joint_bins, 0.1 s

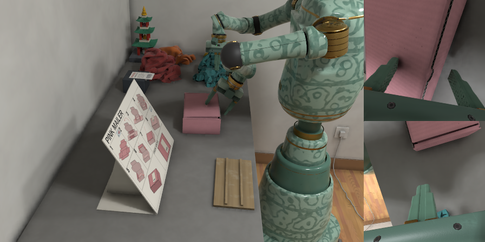R joints 50 43 -49 114 111 -122 7, 418 -186 968, 0 18 -98, 100 3 1, 0. L joints 85 6 -122 107 68 -92 61, 404 14 868, 50 4 -87, -86 -7 -50, 85. Torso joints 381. Base. Camera 395 1504 1659, 9 -86 -50, -99 -12 2

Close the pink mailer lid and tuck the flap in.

128 128 128 128 128 128 128 0 126 127 127 126 126 129 127 196 128 128 128 128
